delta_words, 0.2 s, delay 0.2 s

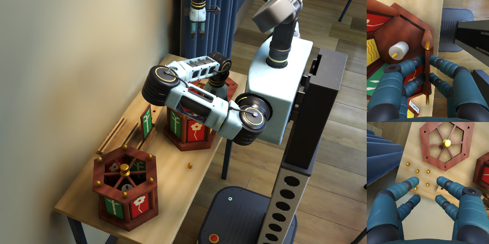R 79 1040 1494, 0 100 0, 5 0 -100, 28, tips 19 -22 131, 19 22 131, -19 21 131, -19 -22 131. L 141 1126 1126, 0 100 -1, 93 0 -37, 0, tips 18 6 130, 19 -9 130, -19 -8 130, -19 6 131. Base. Camera 1285, 2 73 68, 100 -2 0

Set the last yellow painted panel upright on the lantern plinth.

R tipaway 0 open 1t500500501i500500500m500500500r500500500 L down 8 near 1t500471480i500543459m500544458r500456456 B500500500
